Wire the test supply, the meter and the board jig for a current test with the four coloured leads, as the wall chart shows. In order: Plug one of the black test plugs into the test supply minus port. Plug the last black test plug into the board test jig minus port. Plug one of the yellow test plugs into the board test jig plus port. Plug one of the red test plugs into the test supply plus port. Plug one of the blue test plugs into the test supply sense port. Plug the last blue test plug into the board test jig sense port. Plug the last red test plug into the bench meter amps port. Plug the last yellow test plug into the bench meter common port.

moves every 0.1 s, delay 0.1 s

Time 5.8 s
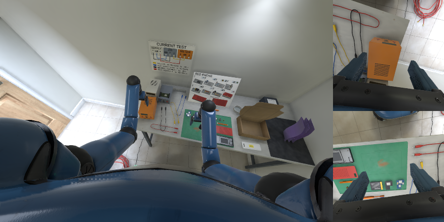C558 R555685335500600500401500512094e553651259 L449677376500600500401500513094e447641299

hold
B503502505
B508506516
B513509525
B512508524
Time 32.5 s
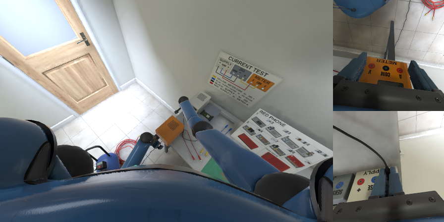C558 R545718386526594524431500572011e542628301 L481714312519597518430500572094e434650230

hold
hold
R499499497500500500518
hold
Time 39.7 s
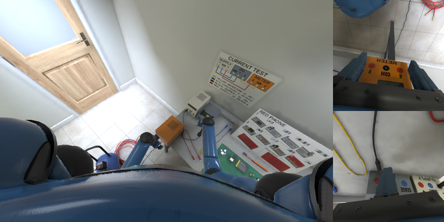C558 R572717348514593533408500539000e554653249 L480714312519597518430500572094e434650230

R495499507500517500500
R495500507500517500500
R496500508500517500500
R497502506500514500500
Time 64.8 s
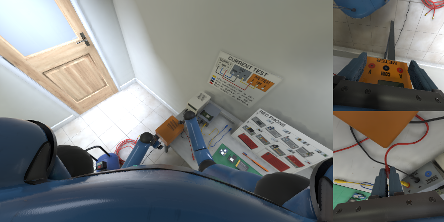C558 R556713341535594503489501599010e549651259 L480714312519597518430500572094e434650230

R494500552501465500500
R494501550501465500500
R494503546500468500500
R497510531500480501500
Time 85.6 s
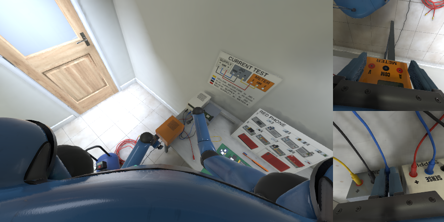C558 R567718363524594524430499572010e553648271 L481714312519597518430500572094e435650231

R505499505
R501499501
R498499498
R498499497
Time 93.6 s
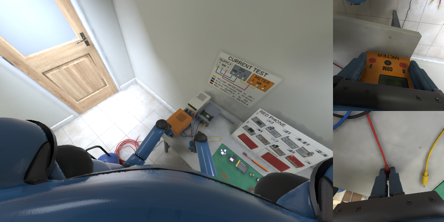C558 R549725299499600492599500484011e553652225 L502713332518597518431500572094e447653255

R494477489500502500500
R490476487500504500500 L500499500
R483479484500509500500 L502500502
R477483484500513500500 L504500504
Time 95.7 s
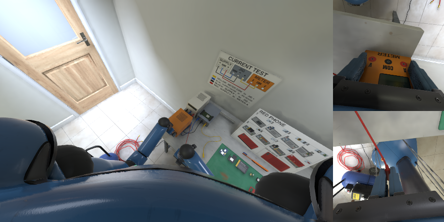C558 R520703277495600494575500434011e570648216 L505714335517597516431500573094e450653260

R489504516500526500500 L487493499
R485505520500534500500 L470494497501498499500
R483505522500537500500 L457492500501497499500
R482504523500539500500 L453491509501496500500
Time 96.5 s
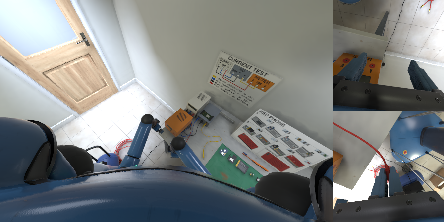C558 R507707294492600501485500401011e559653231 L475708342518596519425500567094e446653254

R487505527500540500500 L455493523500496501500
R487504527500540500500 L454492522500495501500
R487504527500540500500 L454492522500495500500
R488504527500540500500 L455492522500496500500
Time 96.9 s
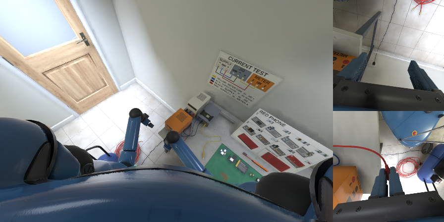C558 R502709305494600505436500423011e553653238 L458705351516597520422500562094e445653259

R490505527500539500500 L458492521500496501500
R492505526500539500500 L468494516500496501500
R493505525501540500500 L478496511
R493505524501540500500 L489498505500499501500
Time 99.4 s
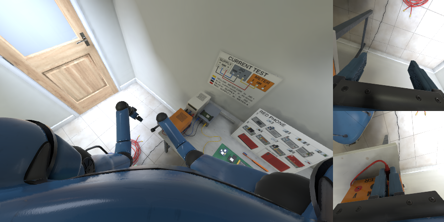C558 R495719340506600505430500572010e533646270 L438702361514597521418500557094e442652270

R506499507
R507499508
R507499507
R506500507
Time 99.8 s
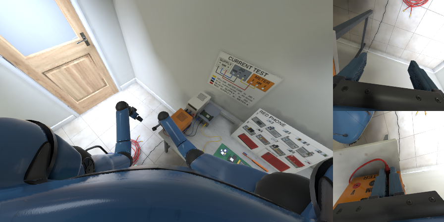C558 R497719342505600505430500572010e534645272 L438702361515597521418500557094e443652270

R503500504
R499499500
R497499497
hold
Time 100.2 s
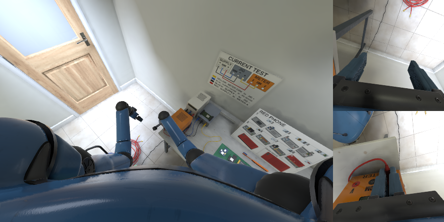C558 R497719342506600505431500572010e534645272 L438702361515597521418500557094e443652270

hold
hold
R498499498500500500518
hold
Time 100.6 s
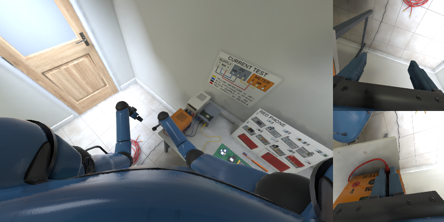C558 R497719342506600506431500572010e533645271 L438702361514597521418500557094e442652270

hold
hold
hold
hold
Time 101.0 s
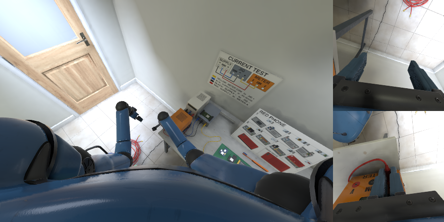C558 R496719342506600506431500572027e533645271 L438702361514597521418500557094e442652270

hold
hold
hold
hold
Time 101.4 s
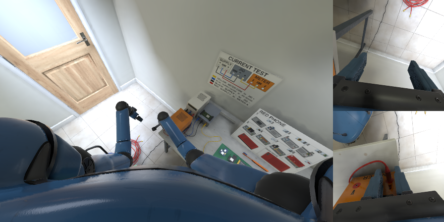C558 R496719342506600506431500572028e533645271 L438702361515597521418500557094e443652270

hold
R501500499
hold
R500500500
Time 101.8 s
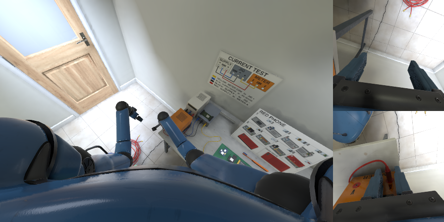C558 R497719341506600506431500572028e534646271 L438702361514597521418500557094e443652270

hold
hold
R497490495
R497481488500502500500
R507483476500511499500
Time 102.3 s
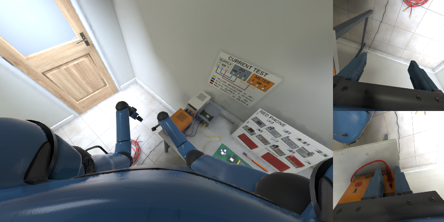C558 R496716340506600506431500572028e534646270 L438702361514597521418500557094e442652270

R519490464500520498500
R527496458500526498500
R531498459500528497500
R535499462500531497500
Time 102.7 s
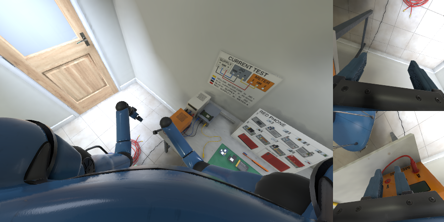C558 R506712323511599503461501592028e543652254 L438702361515597521418500557094e442652270

R537499465500534497500
R540499470500536497500
R543498474500539498500
R545498477500541498500
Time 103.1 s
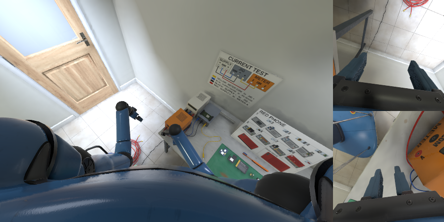C558 R523711309514599497516501599028e552653240 L438702361515597521418500557094e443652270

R546498479499542497500
R546499481499542497500
R546499483499542497500
R546498484498543498500
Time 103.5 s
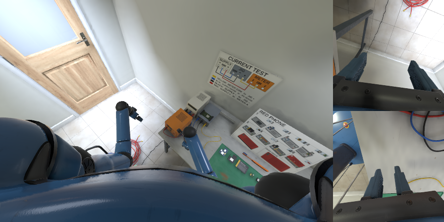C558 R541711301512599488566501575028e554653232 L438702361515597521418500557094e442652270

R546498484498543498500
R546499485498543498500
R543500486498540498500
R532505490498529498500
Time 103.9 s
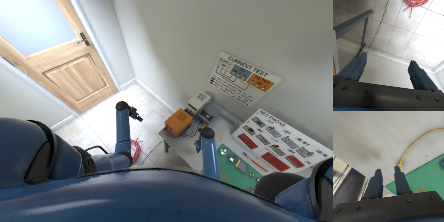C558 R561710294503598480598501519028e552652226 L438702361515597521418500557094e442652270

R519511495499517499500
R508509498500508499500
hold
hold
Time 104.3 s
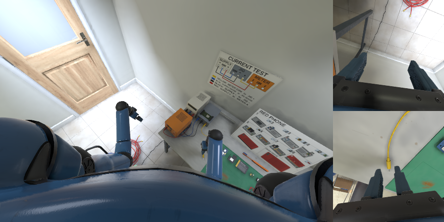C558 R568713291499598478600500495028e549652227 L438702361514597521418500557094e442652270

hold
R501508497500498500500
R501518494500497500500
R500524493500497500500
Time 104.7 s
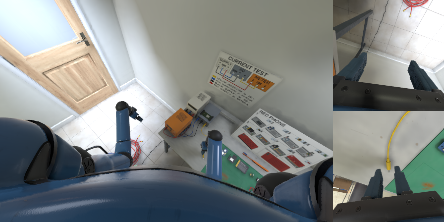C558 R568716291499598478600500497028e549652226 L438702361514597521418500557094e443652270

R500524494500498500500
R500519497
R500512499
R500505500
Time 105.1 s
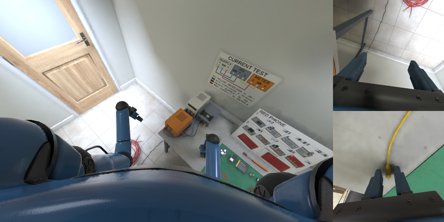C558 R568725289500598478600500499028e549652226 L438702361514597521418500557094e442652270

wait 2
R499500500500500500472
hold
R500500500
hold
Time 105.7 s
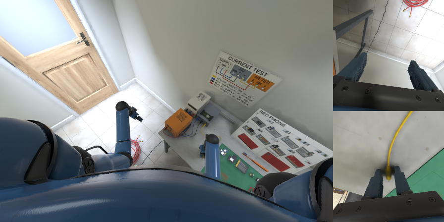C558 R568726289500598478600500499029e549652226 L438702361514597521418500557094e442652270

hold
hold
hold
hold
hold
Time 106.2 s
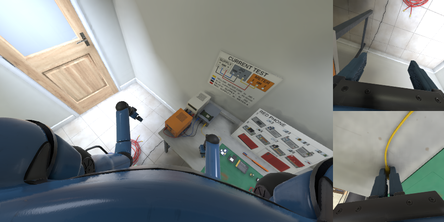C558 R568726289500598478600500499011e549652226 L438702361514597521418500557094e442652270

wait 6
R499500500
hold
hold
hold
R499490501500497500500
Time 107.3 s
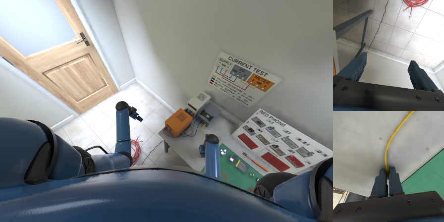C558 R568726289500598478600500499010e549652226 L438702361514597521418500557094e442652270

R497479502500493500500
R489472504500485500500
R479470506500476500500
R469475506500468500500
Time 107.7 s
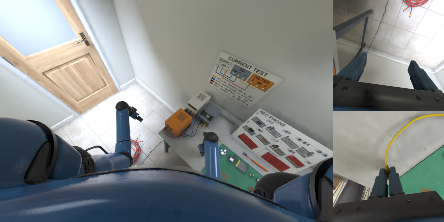C558 R564717290504598479599500516010e549652224 L438702361514597521418500557094e442652270

R461482506499463500500
R457487507499461500500
R456489509500460501500
R456492512500460501500
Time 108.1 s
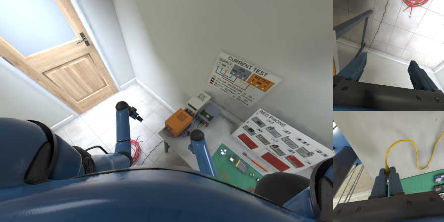C558 R545708294517597485569499572010e556652225 L438702361514597521418500557094e442652270

R456495515499460501500
R455498518499459501500
R455501520500460501500
R456503522500460501500
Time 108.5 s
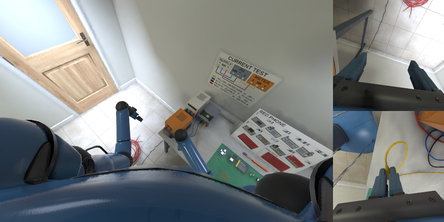C558 R528707300522597495522500598010e556653233 L438702361514597521418500557094e442652270

R458504525500460501500
R461505531500462501500
R465506536500466501500
R469508539500468501500
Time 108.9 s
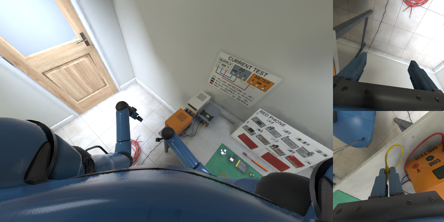C558 R511709313521597508465500594010e549653244 L438702361514597521418500557094e442652270

R473509539500471500500
R481511532500479500500
R488513523501487501500
R494514514501493501500
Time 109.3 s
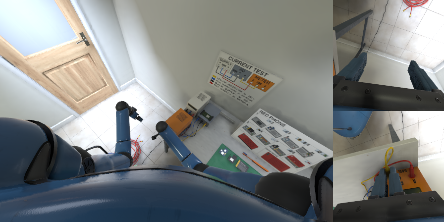C558 R501714328517598514433501574010e540651255 L438702361514597521418500557094e443652270

R498513509
R500508504
hold
R500500500
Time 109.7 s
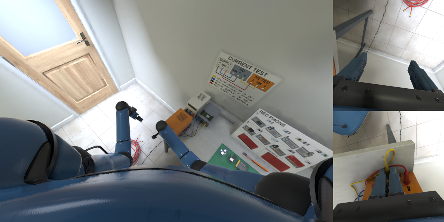C558 R499718331516598516430500571010e538650259 L438702361514597521418500557094e442652270

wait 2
R502500502
R505500503
R505500504
R505500505
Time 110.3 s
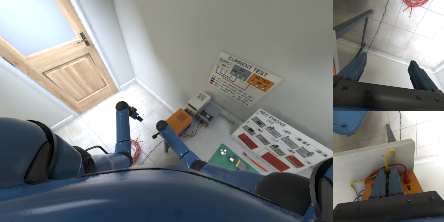C558 R501718332515598516430500572010e538650259 L438702361514597521418500557094e443652270

R506499506
R507499506
R507499508
R507499508
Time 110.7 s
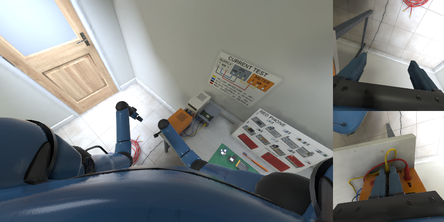C558 R503719334515598515430500571010e539650260 L438702361515597521418500557094e443652270

R506499507
R504499505
R500499501
R497499498
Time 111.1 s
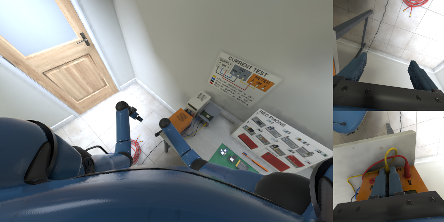C558 R504719335515598515430500572010e539650261 L438702361515597521418500557094e443652270

hold
hold
R498499498
hold
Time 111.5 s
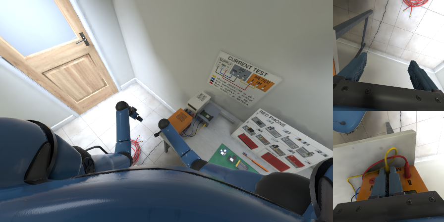C558 R503719334516598516430500572010e538650259 L438702361514597521418500557094e442652270

R498499498500500500518
hold
hold
hold
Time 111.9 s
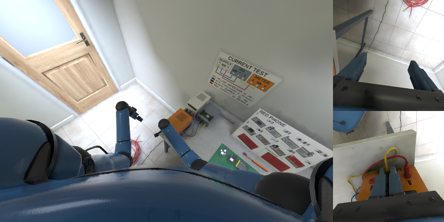C558 R503719334516597516430500572014e538650259 L438702361514597521418500557094e442652270

hold
hold
hold
hold
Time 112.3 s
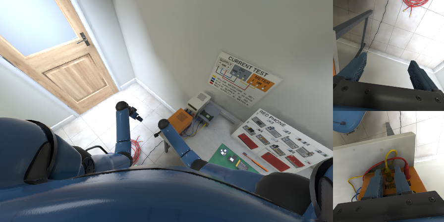C558 R503718334516597516430500572028e539650260 L438702361515597521418500557094e443652270

hold
R497490497
R493479493
R493466492
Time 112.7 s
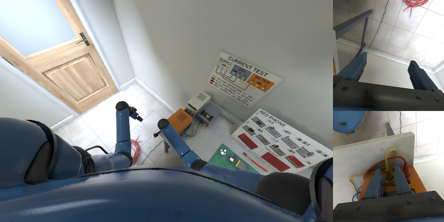C558 R502715333516598516430500572028e538650259 L438702361514597521418500557094e442652270

R496456493500500500540
R502452495500500500540
R511453499500499500540
R524460505501494499540
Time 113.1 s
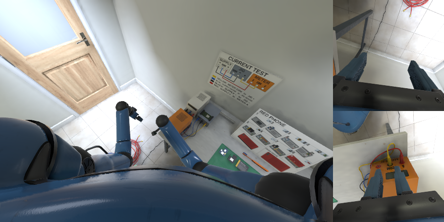C558 R503694331515597517430499571038e540651257 L438702361515597521418500557094e443652270

R536469510502489498540
R543475513502488497540
R545478514502488497527
R545480515503488497500
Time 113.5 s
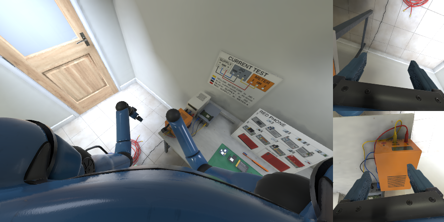C558 R520682336514597522418499558094e545652255 L438702361515597521418500557094e442652270

R545481515503488498500
R545480515503488498500
R545479514503488497500
R544480514503489497500
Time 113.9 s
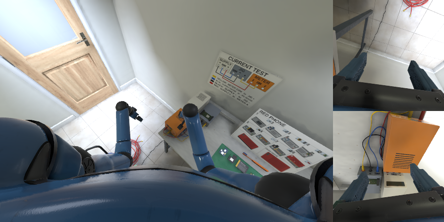C558 R537674341512595528410499543094e548652254 L438702361515597521418500557094e442652270

R541481514503489498500
R533485511502491498500
R523490507502494498500
R511495503
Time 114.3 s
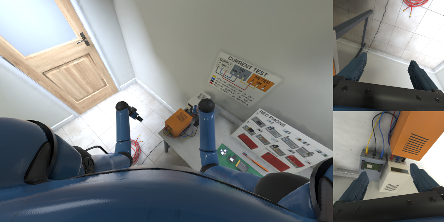C558 R554667347510594534404500528094e551651258 L438702361514597521418500557094e442652270

R503498501
R500499500
hold
hold
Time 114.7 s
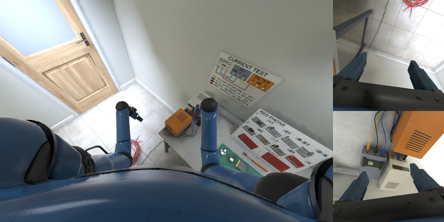C558 R555666347510594534404500528094e552651258 L438702361515597521418500557094e443652270

hold
hold
hold
hold
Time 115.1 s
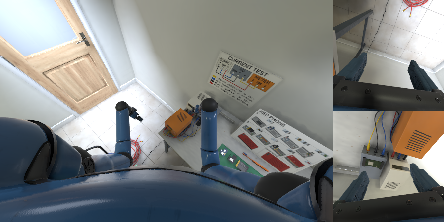C558 R555666347510593534404500528094e552651258 L438702361514597521418500557094e442652270

hold
hold
hold
hold
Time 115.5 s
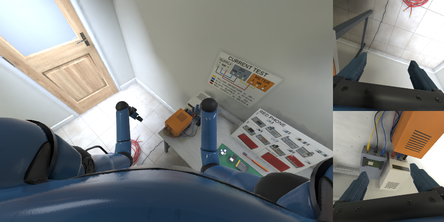C558 R555666347510593534404500528094e552651258 L438702361514597521418500557094e443652270

done
